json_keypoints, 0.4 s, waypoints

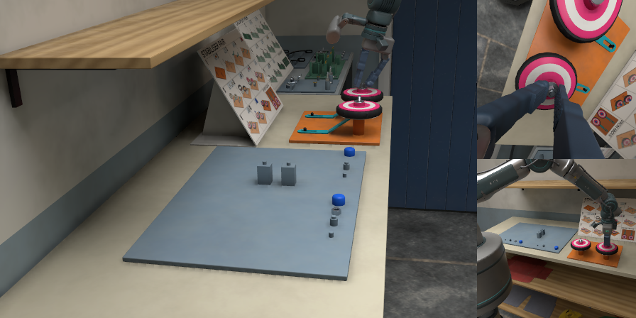R 255 -682 119, 25 -6 -97, 94 -21 25, 15. Base. Camera 818 1022 536, -10 -93 -34, -99 13 -5
{"arm": {"points": [225.4, -674.2, 235.3, 238.4, -678.3, 114.9, 271.4, -685.5, 123.7]}, "base": [0.0, 0.0, 0.000]}

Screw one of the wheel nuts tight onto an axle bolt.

{"arm": {"points": [237.9, -659.2, 235.6, 247.1, -677.7, 117.0, 256.7, -694.6, 122.1]}, "base": [0.1, 0.2, 0.000]}
